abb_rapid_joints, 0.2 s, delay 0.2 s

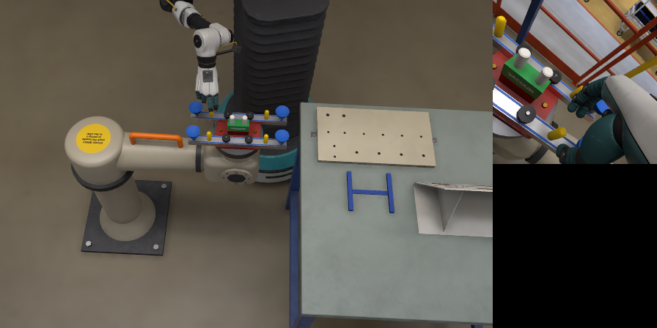R joints -17 39 135 18 -78 35, 358 -326 978, 0 0 -100, 99 -15 0, 43, tips 15 18 124, 23 76 125, 7 76 126, -10 40 66, -22 39 59. Torso joints 441. Base. Camera 1435 -460 2524, -46 11 -88, 20 98 2
MoveAbsJ [-17.2,39.0,134.9,17.5,-78.0,35.2], vmax, fine, tool0;
g_MoveTo 43.5;
Set_thumb [15.1,17.5,124.3];
Set_index [23.3,75.8,125.3];
Set_middle [6.8,76.2,125.6];
Set_ring [-9.7,40.4,66.0];
Set_little [-21.7,38.9,59.4];
Set_torso [440.8];
Set_base [0.0,0.0,0.0];

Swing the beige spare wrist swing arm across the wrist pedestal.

MoveAbsJ [-17.1,38.8,135.0,17.5,-78.2,35.1], vmax, fine, tool0;
g_MoveTo 44.0;
Set_thumb [15.2,18.0,124.3];
Set_index [23.3,75.5,125.3];
Set_middle [6.8,76.3,125.6];
Set_ring [-9.8,40.7,65.4];
Set_little [-21.5,38.8,58.9];
Set_base [-3.3,-85.4,0.4];
